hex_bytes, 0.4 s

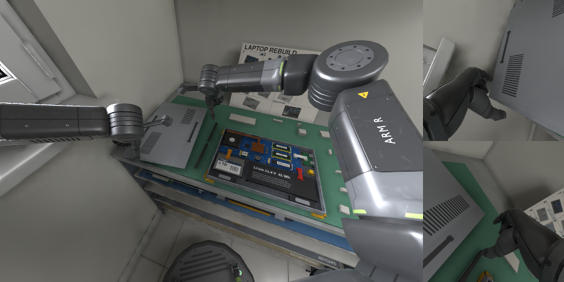R 18 392 535, 16 99 4, 0 -4 100, 49, tips 15 3 126, 15 90 127, 6 44 73, -10 40 65, -21 40 59. L -268 406 314, -20 97 -11, 55 2 -84, 57, tips 15 2 124, 15 -96 125, 6 -43 74, -10 -40 66, -22 -39 59. Base. Head -11 41. Camera 455, 2 75 66, 100 -2 0

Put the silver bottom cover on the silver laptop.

A09A2282B74679926D66180073F7E68008B17E68008018308018008247FA80282080080080080080080066A800800800800800800800800800800800800800800800800800800800800
